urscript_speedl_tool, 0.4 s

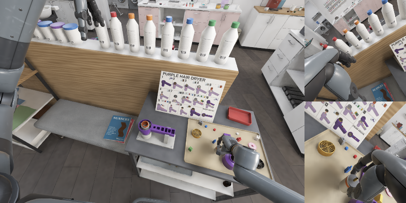R 380 700 276, 0 100 3, 30 -3 95, 15, tips 16 24 123, 25 68 125, 6 45 64, -14 42 56. L -198 154 456, 0 100 0, -10 0 -99, 96, tips 17 13 122, 29 -106 123, 6 -107 125, -18 -107 121. Base. Camera 1624, 0 75 66, 100 0 0

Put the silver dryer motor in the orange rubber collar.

speedl(in_tool([0.116, 0.000, -0.125, -0.01, -0.02, -0.44]), a=5) # right
rq_move(254) # right
set_thumb([0.000, 0.000, 0.000]) # right
set_index([0.000, 0.000, 0.000]) # right
set_middle([0.000, 0.000, 0.000]) # right
set_ring([0.000, 0.000, 0.000]) # right
speedl(in_tool([0.000, 0.000, 0.000, 0.00, 0.00, 0.00]), a=5) # left
rq_move(0) # left
set_thumb([0.000, 0.000, 0.000]) # left
set_index([0.000, 0.000, 0.000]) # left
set_middle([0.000, 0.000, 0.000]) # left
set_ring([0.000, 0.000, 0.000]) # left
set_base([0.000, 0.000, 0.000])
